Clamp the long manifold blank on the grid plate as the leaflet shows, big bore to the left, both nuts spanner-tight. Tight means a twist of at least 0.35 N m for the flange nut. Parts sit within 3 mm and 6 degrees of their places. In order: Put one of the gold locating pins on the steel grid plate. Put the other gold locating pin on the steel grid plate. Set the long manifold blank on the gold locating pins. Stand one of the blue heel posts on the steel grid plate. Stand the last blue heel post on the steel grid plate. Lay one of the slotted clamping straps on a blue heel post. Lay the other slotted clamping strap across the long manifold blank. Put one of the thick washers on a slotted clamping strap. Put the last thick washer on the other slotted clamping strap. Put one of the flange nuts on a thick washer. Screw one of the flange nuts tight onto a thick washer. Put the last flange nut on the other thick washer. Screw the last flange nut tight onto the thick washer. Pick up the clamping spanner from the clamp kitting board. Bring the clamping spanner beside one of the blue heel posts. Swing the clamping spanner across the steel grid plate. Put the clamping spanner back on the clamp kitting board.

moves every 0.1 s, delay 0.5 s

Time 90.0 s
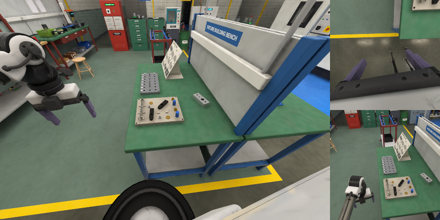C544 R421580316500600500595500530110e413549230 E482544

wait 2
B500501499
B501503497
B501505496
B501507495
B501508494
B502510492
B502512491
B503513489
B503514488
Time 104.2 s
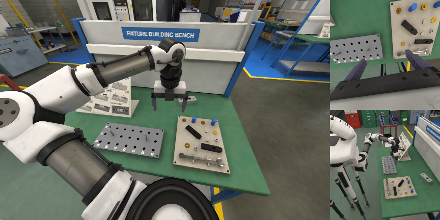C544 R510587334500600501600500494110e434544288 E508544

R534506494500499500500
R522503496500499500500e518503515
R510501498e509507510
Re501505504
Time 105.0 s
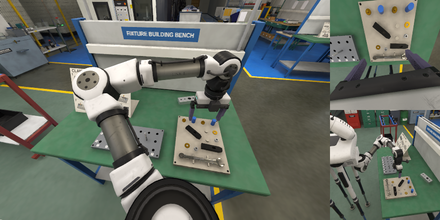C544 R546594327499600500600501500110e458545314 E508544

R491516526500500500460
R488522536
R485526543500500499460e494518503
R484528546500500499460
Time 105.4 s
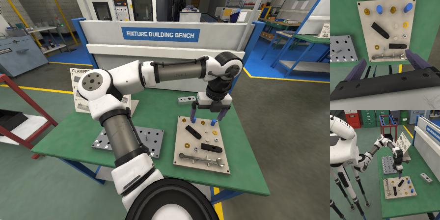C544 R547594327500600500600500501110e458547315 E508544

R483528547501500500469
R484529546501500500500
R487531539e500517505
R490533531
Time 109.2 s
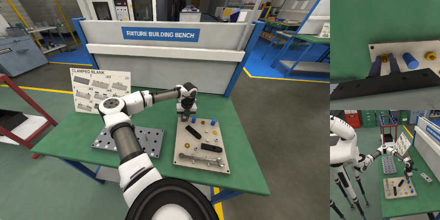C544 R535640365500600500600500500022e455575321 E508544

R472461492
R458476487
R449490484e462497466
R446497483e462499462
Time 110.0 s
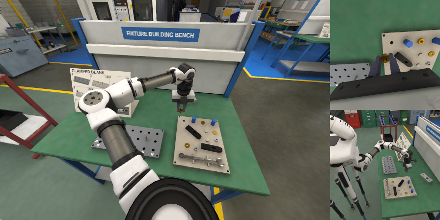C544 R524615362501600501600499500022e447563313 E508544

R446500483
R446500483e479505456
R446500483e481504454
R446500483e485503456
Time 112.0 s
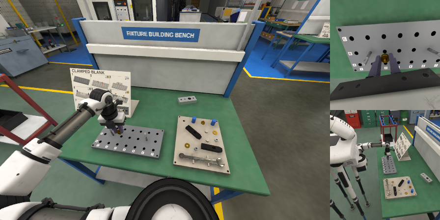C544 R440629336500600500600500500022e414578249 E508544

R500509500
R500508500
R500507500
R500506500
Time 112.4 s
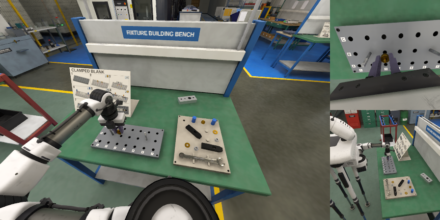C544 R440629336500600500600500500022e414577249 E508544

R500506500
R500506500
R500508499
R500509500
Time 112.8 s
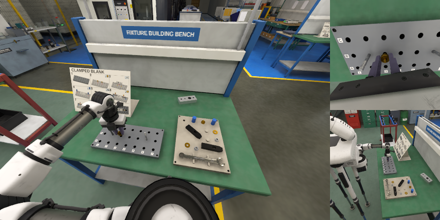C544 R440633336500600500600500500022e414579249 E508544

R500507500
R500504500
hold
hold
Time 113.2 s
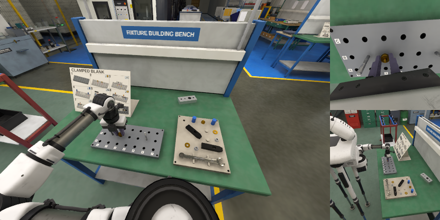C544 R440635336500600500600500500022e414581249 E508544

hold
R500500500500500501515
hold
hold
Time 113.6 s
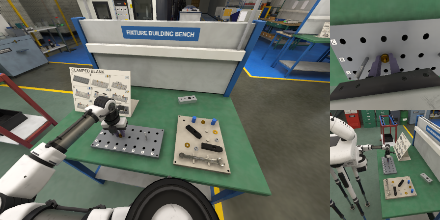C544 R440638336500600500600500500022e414582249 E508544

hold
R500496500
R500489500
R500479500e500487499
R501469500e500483499
R506461501e501479504
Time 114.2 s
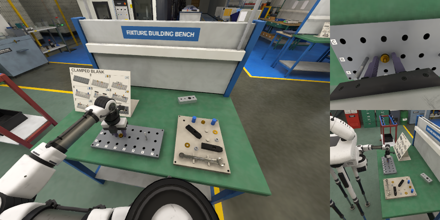C544 R440638336500600500600500500037e414582249 E508544

R517456504e502476510
R531463507e503478518
R545478509e504486526
R554492511e505491532
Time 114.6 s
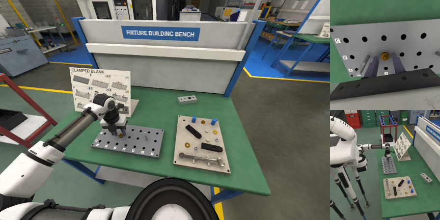C544 R440633336500600501600500500037e414580249 E508544

R557498512e508492538
R558499512e510492540
R558500512e513493543
R557500512e515493543
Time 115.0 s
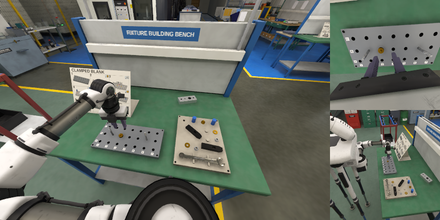C544 R447617337499600501600501500037e415571253 E508544

R557500512500500499500e519494545
R558500512e522494545
R558500512e526495546
R557500513e530492545
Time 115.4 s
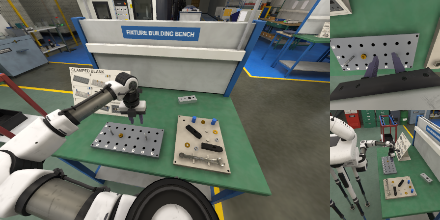C544 R470615342499600500600501500037e418567268 E508544

R557499512
R557499512
R557500512
R557501512e542496538
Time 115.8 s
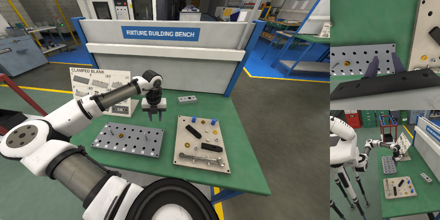C544 R494615346500600500600500500037e426564286 E508544

R558500512e545494535
R558500512e547495532
R557500512e548498529
R554503511e547500525
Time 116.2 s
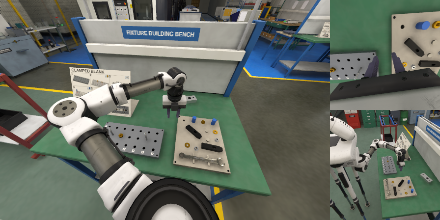C544 R517615351500600500600500500037e439561305 E508544

R550509510
R539517508
R524526505
R511529502
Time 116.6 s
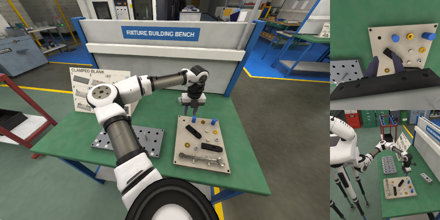C544 R541615356500600500600500500037e458560319 E508544

R503525501
R501516500
hold
R500502500
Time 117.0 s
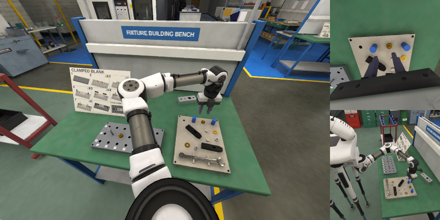C544 R561618360500600500600500500037e476561328 E508544

hold
hold
R500507499e500499500
R499514499
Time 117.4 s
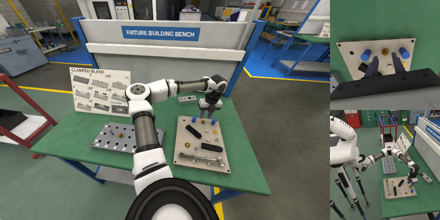C544 R564628360500600500600500501037e478567330 E508544

R499520499
R500521500
R500517500
R500512500
R500507500
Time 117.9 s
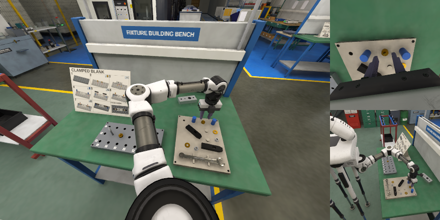C544 R564630360500600500600500500037e478567330 E508544

hold
R500500500
R500500500500500500462
hold
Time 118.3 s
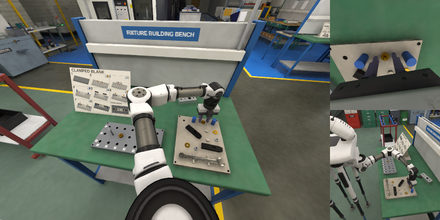C544 R564638360500600500600500500037e478571331 E508544

hold
hold
hold
hold
hold
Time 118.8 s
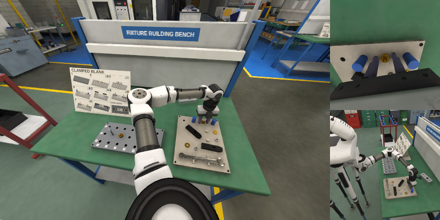C544 R564639360500600500600500500037e478572331 E508544

hold
R500493500
R500485500
R500473500e500485498
R499464500e500480497
R495455499e496474494
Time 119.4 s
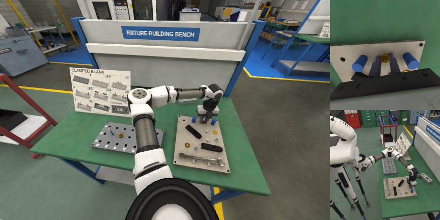C544 R564639360500600500600500500022e478572331 E508544

R489452497
R475460492
R460474488
R450488486e455493477
